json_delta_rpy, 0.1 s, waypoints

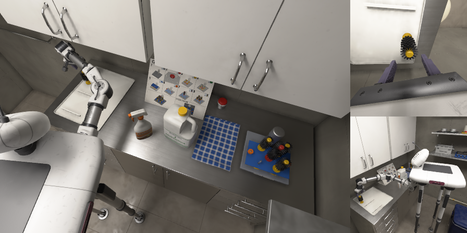R 893 232 154, 30 0 -95, 4 100 1, 66. Base. Camera -29 -446 1124, 53 2 -85, 9 -100 3

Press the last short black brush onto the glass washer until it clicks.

{"arm": {"position": {"x": 11.3, "y": 4.1, "z": -10.0}, "rotation": {"roll": -0.1, "pitch": 0.0, "yaw": 0.8}}, "base": {"forward": 0.0, "left": 0.6, "turn_left": 0.0}}
